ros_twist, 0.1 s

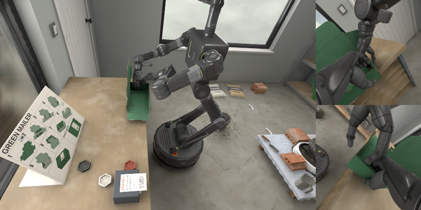R 422 -86 830, 8 13 -99, -5 99 13, 15, tips 14 32 124, 20 61 125, 4 62 125, -12 63 121, -27 65 109. L 343 -69 877, 25 -10 -96, -92 28 -27, 52, tips 15 -13 124, 21 -82 125, 3 -80 126, -12 -81 122, -27 -83 109. Base. Camera 448 1030 1624, -13 -74 -66, -99 10 9

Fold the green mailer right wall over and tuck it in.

right_twist: {linear: {x: 0.000, y: 0.000, z: 0.000}, angular: {x: 0.00, y: 0.00, z: 0.00}}
right_gripper: {position: 0.015}
right_thumb: {thumb_x: 0.000, thumb_y: 0.000, thumb_z: 0.000}
right_index: {index_x: 0.000, index_y: 0.000, index_z: 0.000}
right_middle: {middle_x: 0.000, middle_y: 0.000, middle_z: 0.000}
right_ring: {ring_x: 0.000, ring_y: 0.000, ring_z: 0.000}
right_little: {little_x: 0.000, little_y: 0.000, little_z: 0.000}
left_twist: {linear: {x: 0.002, y: 0.033, z: 0.000}, angular: {x: 0.00, y: 0.00, z: 0.00}}
left_gripper: {position: 0.038}
left_thumb: {thumb_x: 0.000, thumb_y: 0.000, thumb_z: 0.000}
left_index: {index_x: 0.000, index_y: 0.000, index_z: 0.000}
left_middle: {middle_x: 0.000, middle_y: 0.000, middle_z: 0.000}
left_ring: {ring_x: 0.000, ring_y: 0.000, ring_z: 0.000}
left_little: {little_x: 0.000, little_y: 0.000, little_z: 0.000}
cmd_vel: {linear: {x: 0.000, y: 0.000}, angular: {z: 0.00}}
